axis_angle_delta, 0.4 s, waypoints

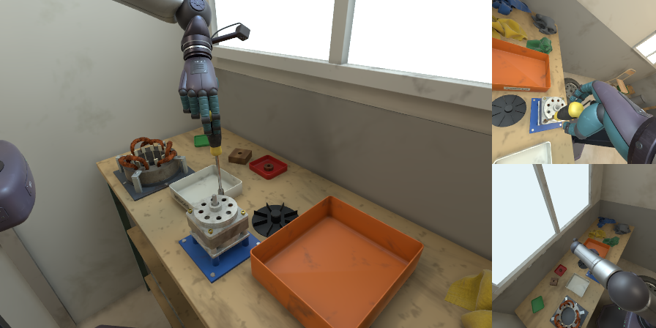R 506 -158 1128, 0 1 -100, -53 -85 -1, 44, tips 15 17 124, 24 76 125, 6 76 126, -10 40 66, -21 39 59. Base. Camera 221 -652 1360, 51 69 -51, 78 -62 -5

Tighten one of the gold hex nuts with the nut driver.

position: 0.0 0.1 0.0; rotation: 0.00 0.00 1.00 61.8; gripper: 4.5; thumb: 0.0 0.0 0.0; index: 0.0 0.0 0.0; middle: 0.0 0.0 0.0; ring: 0.0 0.0 0.0; little: 0.1 0.0 0.0
base: 0.0 0.0 0.0
